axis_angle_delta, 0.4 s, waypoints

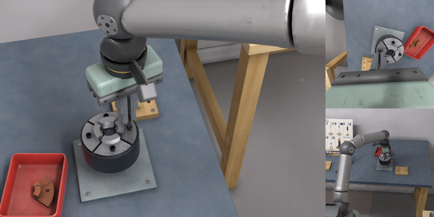R 568 -256 138, 2 0 -100, 96 27 1, 4. Camera 638 256 768, -16 -62 -77, -97 24 1

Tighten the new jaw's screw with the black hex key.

position: -0.5 0.1 0.0; rotation: 0.01 0.00 -1.00 52.2; gripper: 0.0
